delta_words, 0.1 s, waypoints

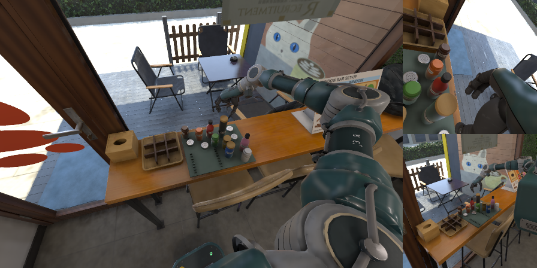R 121 503 573, -2 100 -4, -93 0 36, 50, tips 15 14 124, 23 79 125, 6 79 125, -10 40 66, -22 40 59. Base. Head -25 50. Camera 1615, 0 77 64, 100 0 0

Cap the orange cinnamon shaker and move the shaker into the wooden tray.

R right 20 down 22 away 12 tipaway 1 cw 4 close 1t500500500i500500500m500500500r500500500l500500500 B500500500 E500499
